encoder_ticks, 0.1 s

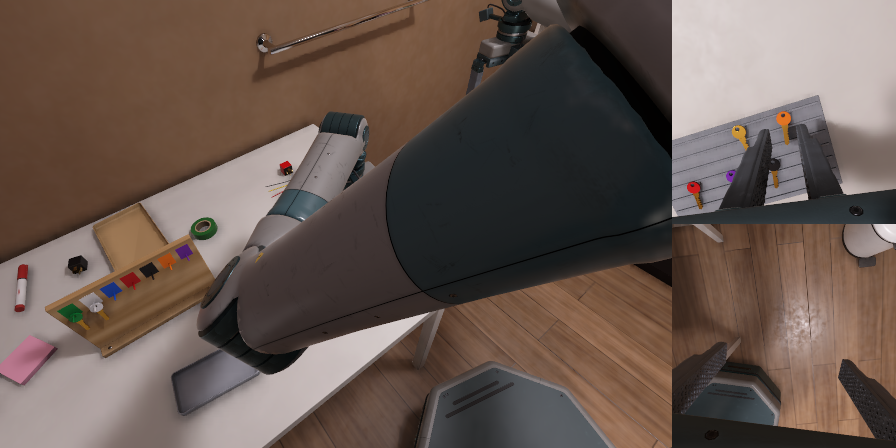R joints 42 13 -29 72 29 -104 23, 689 -209 163, 0 0 -100, 0 -100 0, 128. L joints 23 38 -44 99 43 -90 46, 505 282 68, 0 0 -100, -10 100 0, 29. Torso joints 930. Base. Camera 46 458 655, 64 -20 -74, -37 -93 -6
2523,2201,1717,2863,2381,865,2307,128,2310,2476,1545,3180,2532,1020,2569,29,930,0,0,2048

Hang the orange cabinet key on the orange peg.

2522,2201,1717,2863,2381,865,2307,128,2308,2473,1542,3173,2526,1027,2565,29,930,0,0,2048
